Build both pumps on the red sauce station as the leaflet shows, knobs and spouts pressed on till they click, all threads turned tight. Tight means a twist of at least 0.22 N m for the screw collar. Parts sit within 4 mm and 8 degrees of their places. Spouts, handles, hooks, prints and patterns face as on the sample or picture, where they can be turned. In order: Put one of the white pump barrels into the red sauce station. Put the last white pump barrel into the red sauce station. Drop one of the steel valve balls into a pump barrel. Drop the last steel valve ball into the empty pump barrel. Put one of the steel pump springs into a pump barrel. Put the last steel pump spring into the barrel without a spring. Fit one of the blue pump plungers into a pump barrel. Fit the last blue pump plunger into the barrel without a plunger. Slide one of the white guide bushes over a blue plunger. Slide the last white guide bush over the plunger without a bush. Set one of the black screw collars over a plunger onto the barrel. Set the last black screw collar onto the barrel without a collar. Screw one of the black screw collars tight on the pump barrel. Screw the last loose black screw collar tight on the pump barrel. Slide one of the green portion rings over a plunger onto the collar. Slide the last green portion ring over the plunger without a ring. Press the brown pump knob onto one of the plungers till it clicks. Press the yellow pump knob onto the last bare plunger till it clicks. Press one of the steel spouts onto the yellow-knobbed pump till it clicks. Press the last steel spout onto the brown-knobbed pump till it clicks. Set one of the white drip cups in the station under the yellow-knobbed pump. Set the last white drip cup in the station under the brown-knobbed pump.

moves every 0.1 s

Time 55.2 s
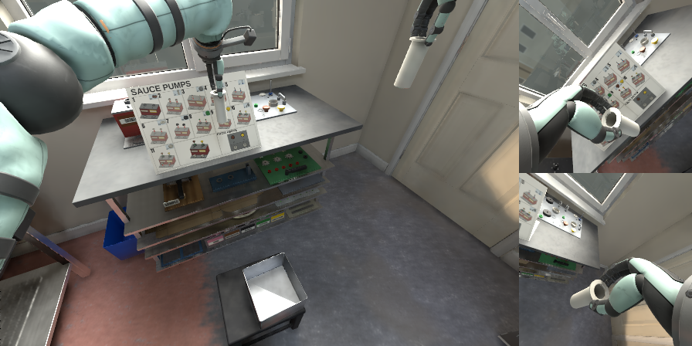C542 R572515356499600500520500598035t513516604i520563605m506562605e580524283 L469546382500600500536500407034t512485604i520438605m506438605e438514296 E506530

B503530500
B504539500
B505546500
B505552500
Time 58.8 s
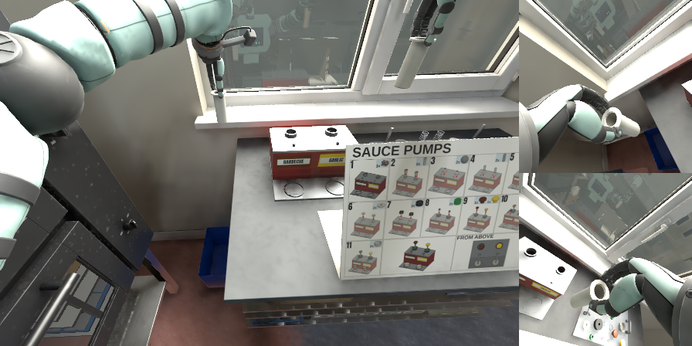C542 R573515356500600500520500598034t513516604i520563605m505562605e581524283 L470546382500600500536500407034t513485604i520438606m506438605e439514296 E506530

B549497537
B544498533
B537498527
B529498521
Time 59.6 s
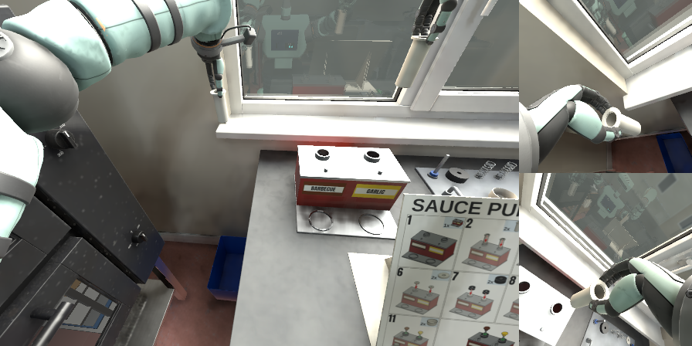C542 R573515355500600500520500598034t513516604i520563605m505562605e581523282 L470546381500600500536500407034t513485604i520439605m506438605e438513294 E506530

hold
hold
hold
hold
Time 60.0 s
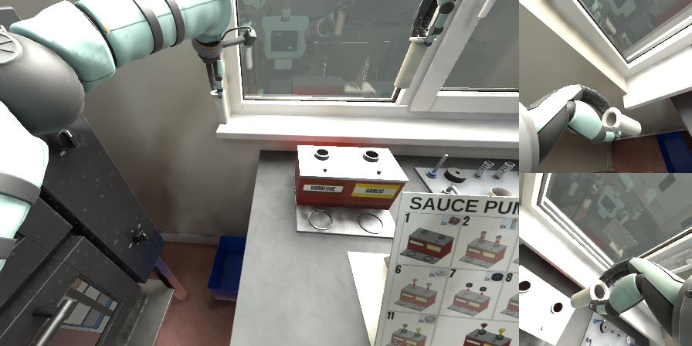C542 R573515356500600500520500598034t513516604i520563605m505562605e581524282 L470547382500600500536500407034t513485604i520439605m506438605e439514295 E506530

hold
hold
L510499494500504500500
L522502491500509500500
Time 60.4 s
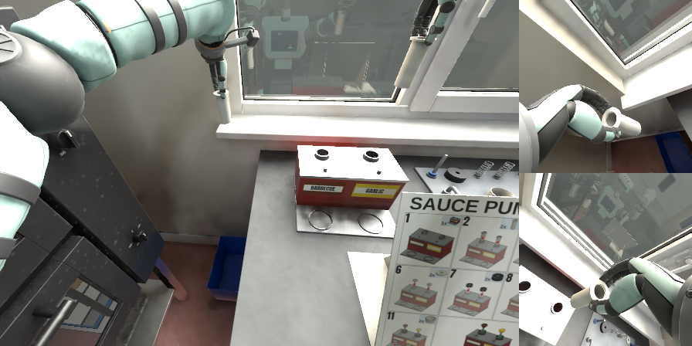C542 R573515356500600500520500598034t513516604i520563605m505562605e581524283 L473547381500600500532500405034t513485604i520439605m506438605e440514296 E506530

L533505489500513500500
L541506488500517500500
L545505486500518499500
L545505485500518499500
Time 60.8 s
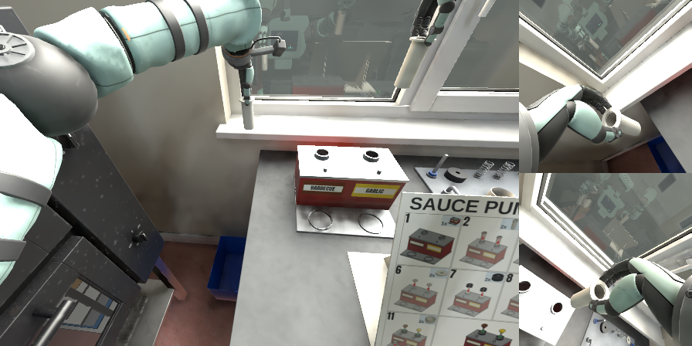C542 R573515356500600500520500598034t513516604i520563605m505562605e581523282 L489549377500600500510500401034t513485604i520439605m506438605e443515296 E506530

L544506486500518500500
L544506486500518500500e522509501
R499499498 L545505486500518499500e524509500
L545505486500518499500e526511500
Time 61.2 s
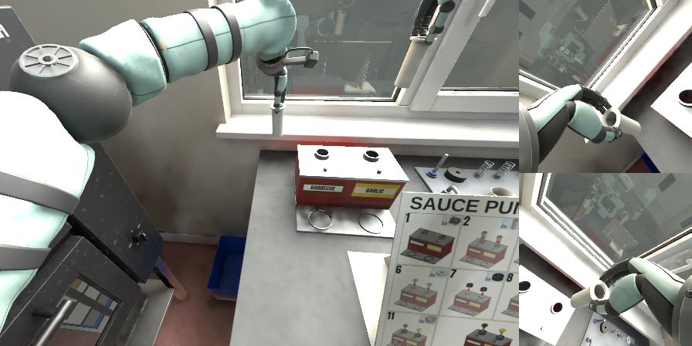C542 R573515356500600500520500598034t513516604i520563605m505562605e581523282 L512553370500600500479500402034t513485604i520439605m506438605e451518296 E506530

L544505486500518499500
L544505486500518499500
L543506486500518499500
L541505487501518500500
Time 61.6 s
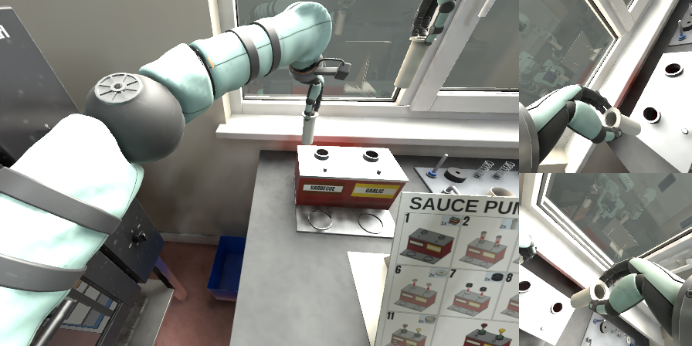C542 R573515356500600500520500598034t513516604i520563605m505562605e581523282 L531556365500600499453499412034t513485604i520439605m506438605e465523295 E506530

L533504489501514500500
L523504490500510500500
L510502492
hold
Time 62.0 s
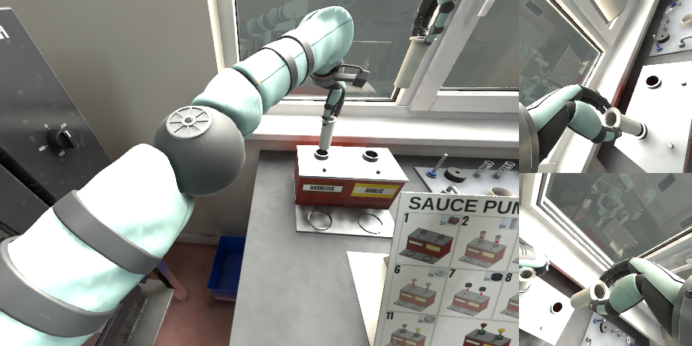C542 R572515356500600500520500598034t513516604i520563605m505562605e580523283 L541558363500600499442499418034t513485604i520439605m506438605e481529288 E506530

L496499497501500499500
hold
hold
L497498497500500500500
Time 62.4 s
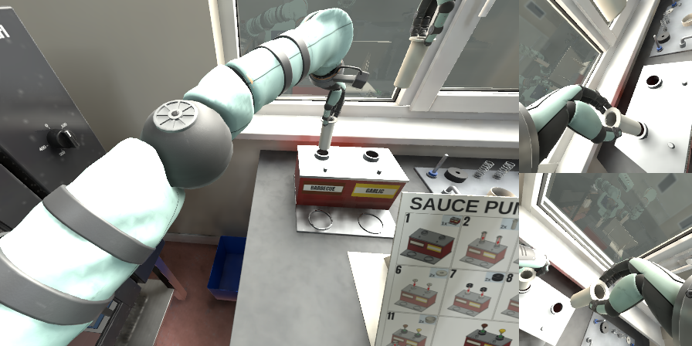C542 R572515356500600500520500598034t513516604i520563605m505562605e581523282 L541558363500600500442500418034t513485604i520439605m506438605e478528290 E506530

hold
Rt500520496
L497499496
L498502497501500500500
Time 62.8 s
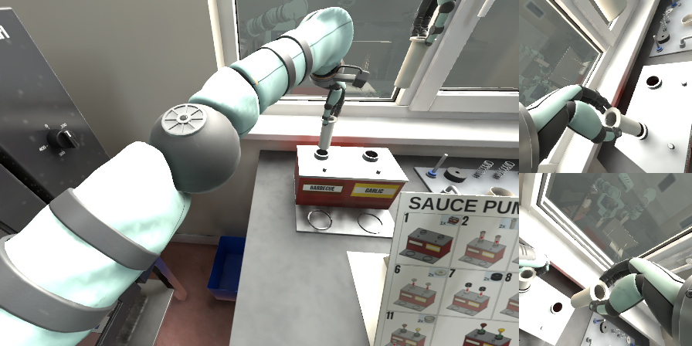C542 R573515356500600500520500598035t512516604i520562605m505562605e581524283 L541558363500600500442500418034t513485604i520439605m506438605e480529288 E506530

L500506497502500500500
L500509497502500500500
L498512497
L497514497
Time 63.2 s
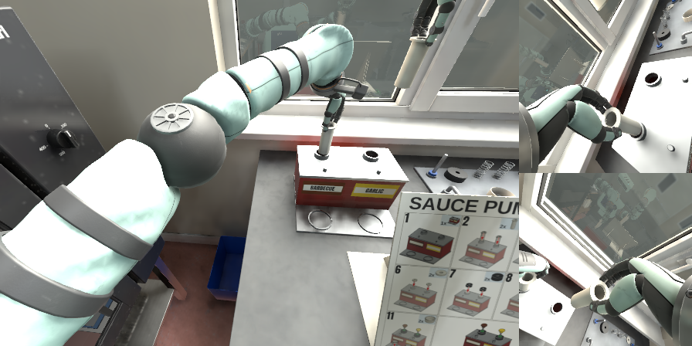C542 R573515356500600500520500598035t512515605i520562605m505562605e581523283 L542563363500600502442501418034t513485604i520439605m506438605e476530291 E506530

L497515496
L497520497
L498525497e496510505
L498527498
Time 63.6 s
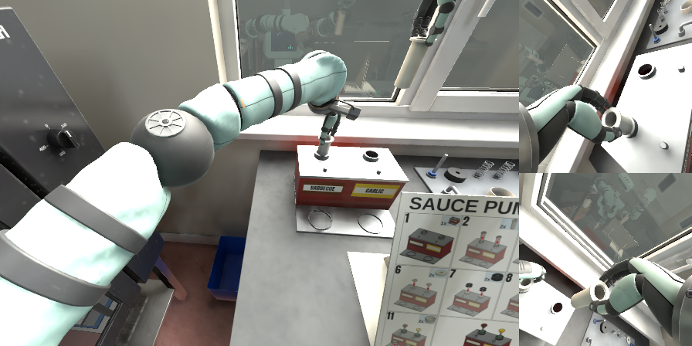C542 R573515356500600500520500598035t512515605i520562605m505562605e581524282 L542573363500600502442501418034t513485604i520439605m506438605e472533294 E506530

L498526498
Rt503521495 L498522497
L498516497t502484497i499508499m500507498
L498507498t501495499i500503499m500503499
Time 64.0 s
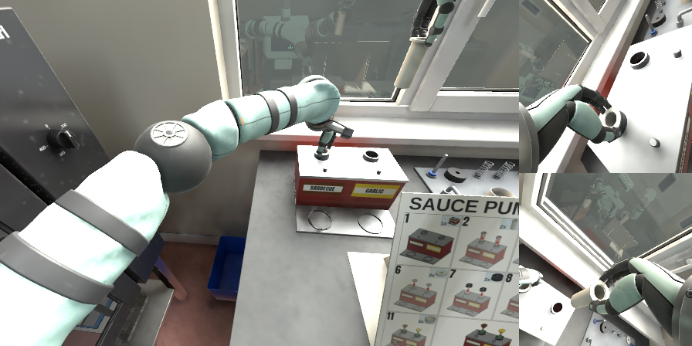C542 R573515356500600500520500598035t512515605i520562605m505562605e581524282 L541583363500600502442501418034t513485604i520438605m506438605e470537296 E506530

Lt500501500i500499500m500499500
L498499497t500501500i500499500m500499500
Lt500502500i500498500m500498500
Lt500502500i500498500m500498500
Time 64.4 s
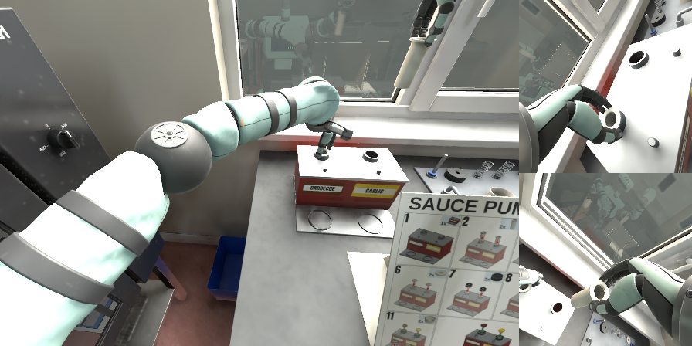C542 R573515356500600500520500598035t512515605i520562605m505562605e581524283 L541583363500600502442501418039t512487604i521436605m506435605e470537296 E506530

Lt500505500i500494500m500494500
Lt500505500m500493500
Lm500495500
Lm500499500
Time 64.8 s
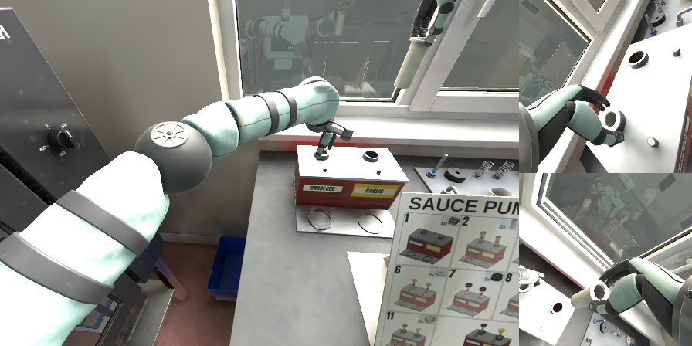C542 R573515356500600500520500598035t512515605i520562605m505562605e581524283 L541583363500600502442501418048t512491604i520431605m506429605e470537296 E506530

hold
hold
hold
hold
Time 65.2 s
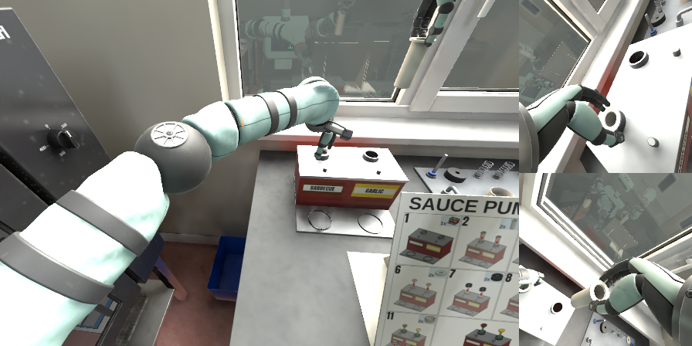C542 R573515356500600500520500598035t512515605i520562605m505562605e581524283 L541583363500600502442501418049t512492604i520431605m506430605e470537296 E506530

L497498498
hold
Lt500499500
hold
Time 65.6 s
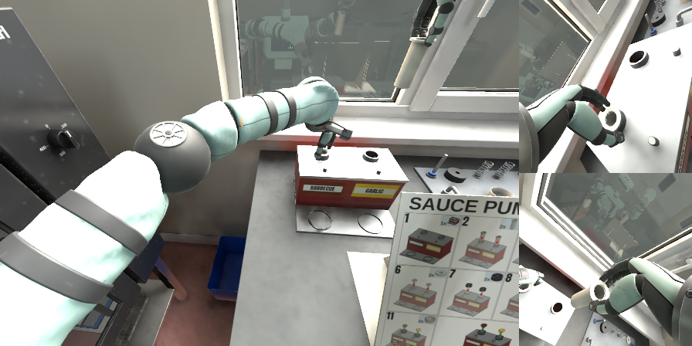C542 R573515356500600500520500598035t512515605i520562605m505562605e581524283 L541583363500600502442501418049t512492604i520431605m506430605e469537296 E506530

hold
Re502498498
Re507492495
Re509486491
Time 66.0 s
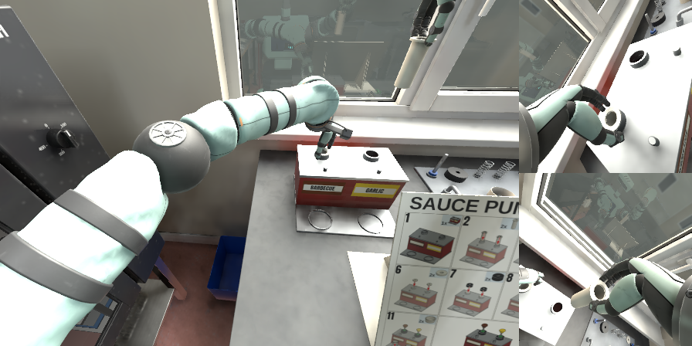C542 R572515356500600500520500598035t512515605i520562605m505562605e583522281 L541583363500600502442501418048t512491604i520431605m506430605e469537296 E506530

Re509485490
Re507485491
Re506484489
Re504483489
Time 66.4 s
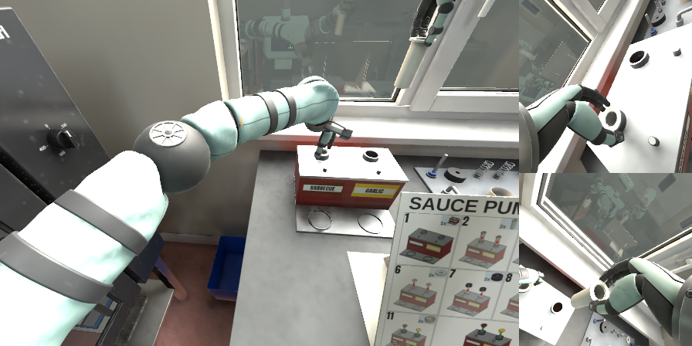C542 R573515356500600500520500598035t512515605i520562605m505562605e587515276 L541583363500600502442501418048t512491604i520431605m506430605e469537296 E506530

Re501483491
Re499484491
Re498485491
Re497489494
